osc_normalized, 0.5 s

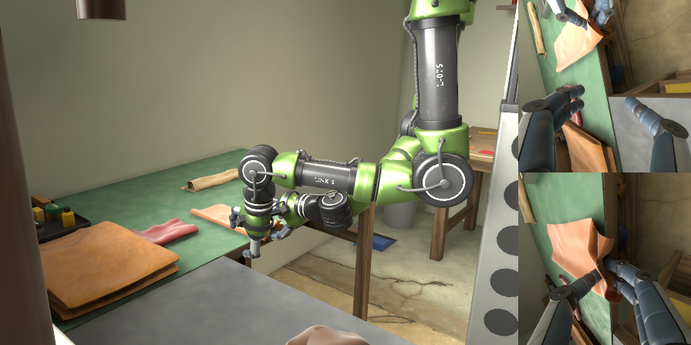R 454 60 15, 69 -14 -71, -70 14 -71, 0, tips 0 -7 146, 12 7 148, -12 6 147. L 439 220 63, 56 -43 -71, -56 43 -71, 57, tips 0 38 145, 12 -36 147, -12 -37 146. Base. Camera -74 1053 534, 46 -83 -30, -87 -48 -1

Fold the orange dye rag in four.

[0.168, -0.048, 0.294, 0.032, 0.087, -0.027, 1.00, 0.000, -0.022, 0.013, 0.000, 0.019, 0.010, 0.000, 0.023, 0.012, 0.000, 0.000, 0.000, 0.000, 0.000, 0.000, 0.09, 0.000, 0.000, 0.000, 0.000, 0.000, 0.000, 0.000, 0.000, 0.000, 0.000, 0.000, 0.000]
